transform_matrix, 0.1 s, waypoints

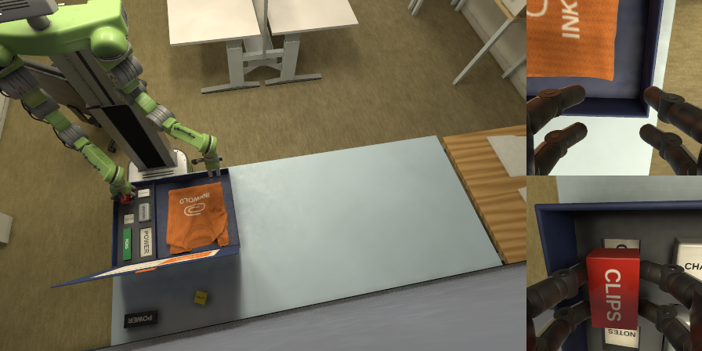R 386 1 66, 0 -20 -98, -2 98 -20, 35, tips 18 -25 146, 18 26 146, -18 26 146, -18 -25 146. L 370 477 175, 0 0 -100, -100 -2 0, 47, tips 18 32 147, 18 -32 147, -18 -32 146, -18 31 146. Base. Camera 1019 576 1459, -41 9 -91, 17 98 2
right matrix: -1.000 -0.017 0.001 0.386 -0.017 0.980 -0.197 0.001 0.002 -0.197 -0.980 0.066; gripper: 0.035; thumb: 0.018 -0.025 0.146; index: 0.018 0.026 0.146; middle: -0.018 0.026 0.146; ring: -0.018 -0.025 0.146
left matrix: 0.015 -1.000 -0.001 0.370 -1.000 -0.015 0.001 0.477 -0.001 0.001 -1.000 0.175; gripper: 0.047; thumb: 0.018 0.032 0.147; index: 0.018 -0.032 0.147; middle: -0.018 -0.032 0.146; ring: -0.018 0.031 0.146
base: 0.000 0.000 0.000

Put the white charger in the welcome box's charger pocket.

right matrix: -1.000 -0.017 0.001 0.386 -0.017 0.980 -0.198 -0.001 0.002 -0.198 -0.980 0.050; gripper: 0.020; thumb: 0.018 -0.014 0.143; index: 0.018 0.009 0.141; middle: -0.018 0.009 0.141; ring: -0.018 -0.010 0.142
left matrix: 0.015 -1.000 -0.002 0.371 -1.000 -0.015 0.001 0.477 -0.001 0.002 -1.000 0.176; gripper: 0.048; thumb: 0.018 0.031 0.146; index: 0.018 -0.032 0.146; ring: -0.018 0.032 0.146
